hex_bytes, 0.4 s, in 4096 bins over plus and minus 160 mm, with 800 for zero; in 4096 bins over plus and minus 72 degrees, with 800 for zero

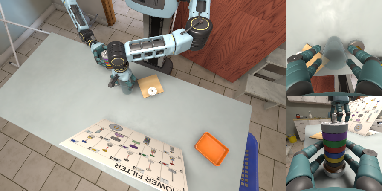R -210 665 492, 65 7 -76, -76 0 -65, 44, tips 19 -29 132, 19 32 132, -19 31 132, -19 -30 132. L -101 630 330, 0 100 0, -87 0 49, 60, tips 19 38 131, 19 -38 131, -19 -38 131, -19 38 131. Base. Camera 725, -1 93 38, 100 1 0

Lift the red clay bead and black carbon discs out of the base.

82A806802800800800BFD8008647EC80075C7D58007607E18008997E07F58007CA80080080074C800800800800800800800800800800800800800800800
